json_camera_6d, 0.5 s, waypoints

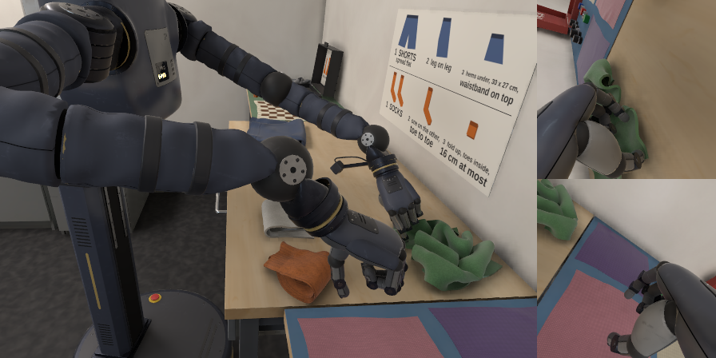R 136 148 485, 10 89 44, 99 -7 -7, 32, tips 15 14 124, 15 79 125, 6 43 74, -10 40 66, -22 39 60. L 308 121 830, 37 83 42, -1 -44 90, 26, tips 14 -19 124, 15 -76 125, 6 -43 74, -10 -41 65, -22 -39 59. Base. Camera 624, 4 -89 -45
{"right": {"position": [0.136, 0.148, 0.485], "rotation": [0.035, -0.444, 0.895, 0.995, -0.073, -0.075], "gripper": 0.032, "thumb": [0.015, 0.014, 0.124], "index": [0.015, 0.079, 0.125], "middle": [0.006, 0.043, 0.074], "ring": [-0.010, 0.040, 0.066], "little": [-0.022, 0.039, 0.060]}, "left": {"position": [0.308, 0.121, 0.830], "rotation": [-0.928, 0.339, 0.155, -0.012, -0.444, 0.896], "gripper": 0.026, "thumb": [0.014, -0.019, 0.124], "index": [0.015, -0.076, 0.125], "middle": [0.006, -0.043, 0.074], "ring": [-0.010, -0.041, 0.065], "little": [-0.022, -0.039, 0.059]}, "base": [0.000, 0.000, 0.000]}

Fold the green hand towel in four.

{"right": {"position": [0.137, 0.148, 0.485], "rotation": [0.035, -0.444, 0.895, 0.995, -0.073, -0.074], "gripper": 0.032, "thumb": [0.015, 0.014, 0.124], "index": [0.015, 0.079, 0.125], "middle": [0.006, 0.043, 0.074], "ring": [-0.010, 0.040, 0.065], "little": [-0.021, 0.039, 0.059]}, "left": {"position": [0.309, 0.122, 0.833], "rotation": [-0.929, 0.337, 0.154, -0.014, -0.447, 0.895], "gripper": 0.014, "thumb": [0.015, -0.027, 0.125], "index": [0.015, -0.066, 0.126], "middle": [0.006, -0.043, 0.073], "ring": [-0.010, -0.041, 0.065], "little": [-0.021, -0.039, 0.059]}, "base": [0.000, 0.000, 0.000]}
